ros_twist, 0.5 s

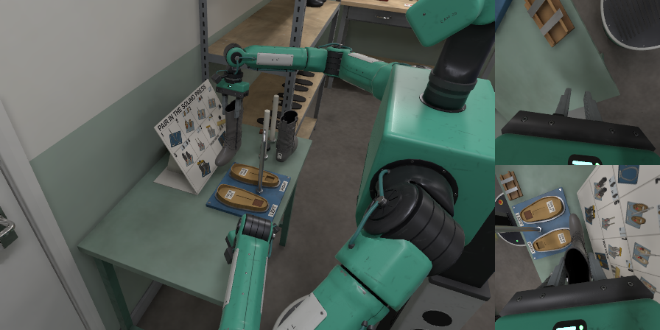R 634 -353 257, -2 18 -98, 99 -11 -4, 40. L 408 136 75, 27 -9 -96, -70 66 -26, 26. Base. Camera 198 667 906, 26 -73 -63, -93 -36 4

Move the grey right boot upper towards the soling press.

right_twist: {linear: {x: 0.000, y: 0.234, z: -0.001}, angular: {x: 0.00, y: -0.02, z: -0.20}}
right_gripper: {position: 0.035}
left_twist: {linear: {x: 0.000, y: 0.001, z: 0.000}, angular: {x: 0.00, y: 0.00, z: 0.00}}
left_gripper: {position: 0.026}
cmd_vel: {linear: {x: 0.000, y: 0.000}, angular: {z: 0.000}}
